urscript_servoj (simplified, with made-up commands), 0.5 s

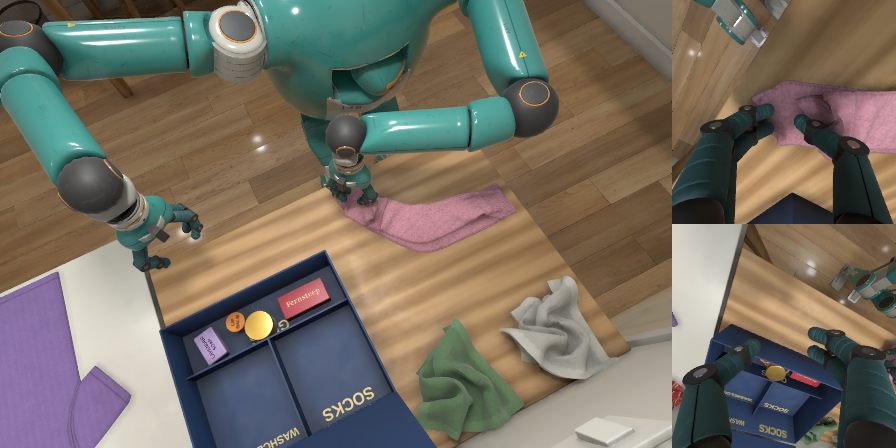R joints 101 121 -68 115 111 -91 -105, 370 -460 189, -1 1 -100, -58 82 1, 52, tips 0 -35 145, 12 34 147, -12 34 147. L joints 112 18 -80 106 -97 86 154, 320 -114 20, 0 -1 -100, 74 67 0, 21, tips 0 20 145, 12 -19 147, -12 -18 146. Torso joints 385. Base. Camera 719 -216 852, -39 5 -92, 34 94 -9
right: servoj([1.7652, 2.1075, -1.1912, 2.0048, 1.9449, -1.5822, -1.8254])
right: rq_move(150)
right: set_thumb([0.000, -0.035, 0.145])
right: set_index([0.012, 0.034, 0.147])
right: set_middle([-0.012, 0.034, 0.147])
left: servoj([1.9546, 0.3149, -1.3892, 1.8528, -1.6858, 1.5015, 2.6932])
left: rq_move(212)
left: set_thumb([0.000, 0.020, 0.145])
left: set_index([0.012, -0.019, 0.147])
left: set_middle([-0.012, -0.018, 0.146])
set_torso([0.385])
set_base([0.000, 0.000, 0.0000])

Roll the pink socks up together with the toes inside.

right: set_middle([-0.012, 0.034, 0.146])
left: servoj([1.9497, 0.3134, -1.3941, 1.8506, -1.6918, 1.4978, 2.6921])
left: rq_move(210)
left: set_middle([-0.012, -0.019, 0.147])
